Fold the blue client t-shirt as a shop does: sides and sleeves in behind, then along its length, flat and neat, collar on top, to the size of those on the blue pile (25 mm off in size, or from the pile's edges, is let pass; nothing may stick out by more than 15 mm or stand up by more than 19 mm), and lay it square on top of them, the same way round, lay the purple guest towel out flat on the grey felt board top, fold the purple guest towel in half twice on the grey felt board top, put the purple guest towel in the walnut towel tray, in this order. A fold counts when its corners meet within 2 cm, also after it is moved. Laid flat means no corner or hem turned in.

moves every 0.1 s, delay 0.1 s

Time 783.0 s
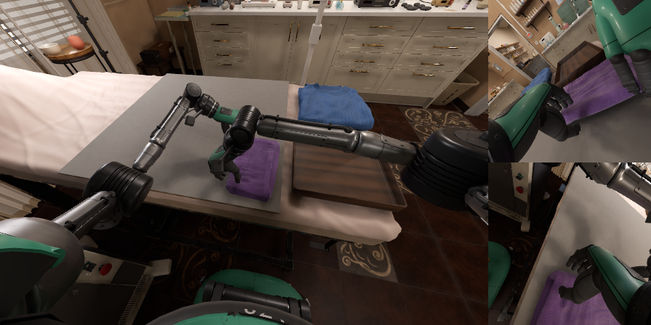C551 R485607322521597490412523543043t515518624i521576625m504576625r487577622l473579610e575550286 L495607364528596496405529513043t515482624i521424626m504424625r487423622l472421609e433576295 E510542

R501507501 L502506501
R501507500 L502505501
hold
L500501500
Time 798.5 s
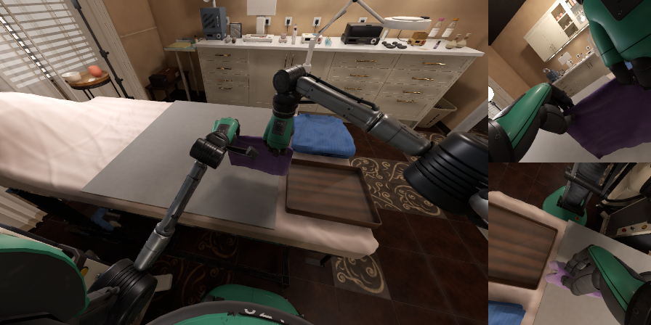C546 R533590356526583550463556426005t519538624i521559625m504557624r488554622l473555609e578547289 L491591368510582556487557419005t513460622i521440625m504439625r487443622l472442609e438604260 E510542

R503500506501494500500 L500500497500494500500e500500502
L499499499500497500500
hold
hold
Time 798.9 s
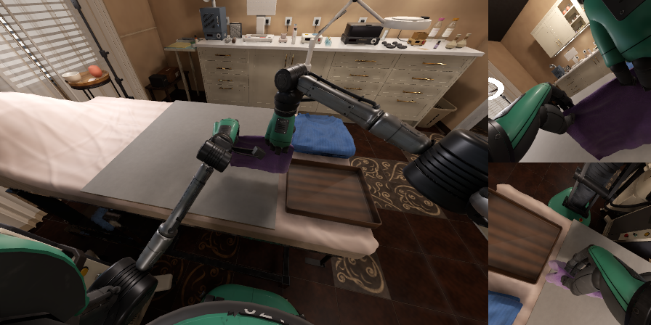C546 R534590358522582553468557424005t519538624i521559625m504557624r488554622l473555609e578546289 L491591367506582557493557418005t513460622i521440625m504439625r487443622l472442609e438604261 E510542

hold
hold
hold
hold
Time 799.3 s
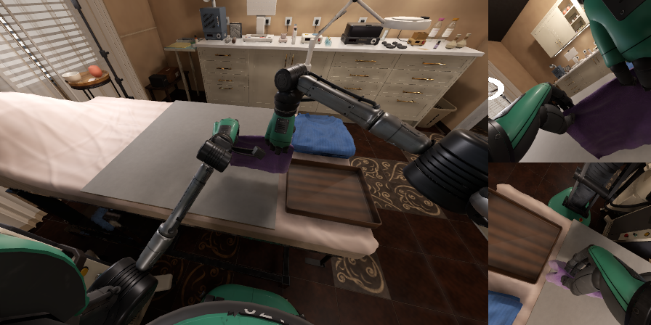C546 R534590358522582553468557424005t519538624i521559625m504557624r488554622l473555609e578546289 L491591367506582557493557418005t513460622i521440625m504439625r487443622l472442609e438604261 E510542

hold
hold
hold
hold
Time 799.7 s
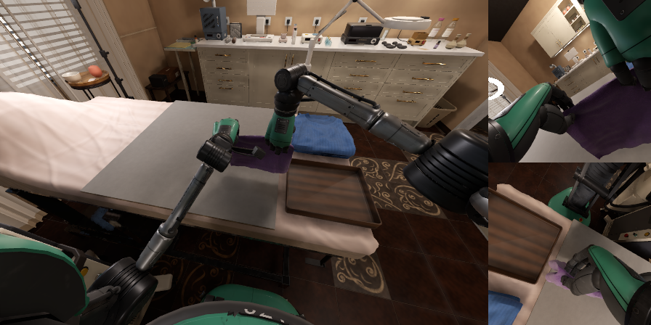C546 R534590358522582553468557424005t519538624i521559625m504557624r488554622l473555609e578546289 L491591367506582557493557418005t513460622i521440625m504439625r487443622l472442609e438604261 E510542

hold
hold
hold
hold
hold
